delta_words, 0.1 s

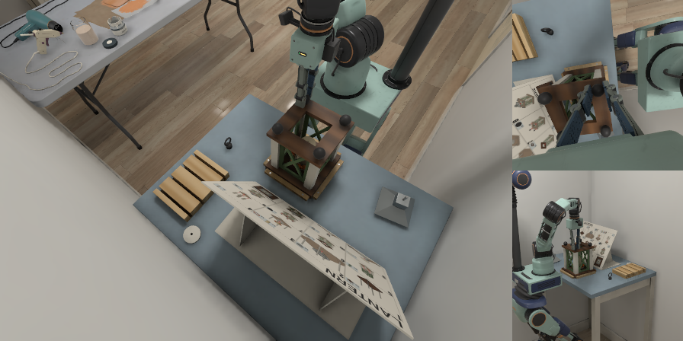R 99 481 471, -1 100 0, 55 1 84, 26. Base. Camera 698, -5 88 47, 100 6 0

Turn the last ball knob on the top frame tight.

R right 1 near 1 cw 29 close 26 B500500500
